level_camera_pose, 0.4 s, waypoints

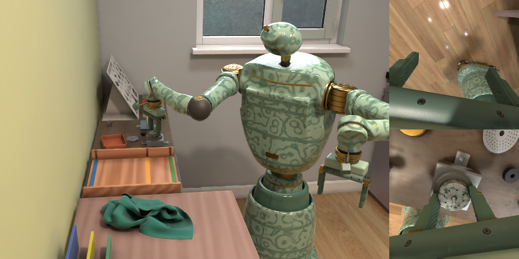R -167 721 1711, 0 100 1, -61 -1 80, 48. L 441 639 1047, 0 100 0, -81 0 58, 110. Camera 779, 1 38 92, 100 -2 0
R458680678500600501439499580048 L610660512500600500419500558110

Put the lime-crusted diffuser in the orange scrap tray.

R458678678500600501439499580038 L610660512500600500418500558110
